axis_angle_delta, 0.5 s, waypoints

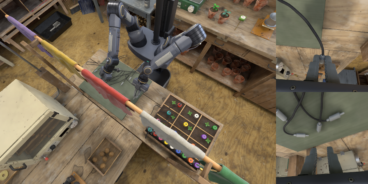R 617 -96 104, 62 -25 -74, 41 91 4, 20. L 559 214 148, 65 0 -76, -1 100 -1, 11. Base. Camera 784 459 1018, -27 -26 -92, -60 80 -5

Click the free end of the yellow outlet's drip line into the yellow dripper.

right position: -0.2 0.9 -2.8; rotation: -0.06 0.18 -0.98 15.5
left position: 0.0 0.0 0.0; gripper: 0.0
base: 0.0 0.0 0.0
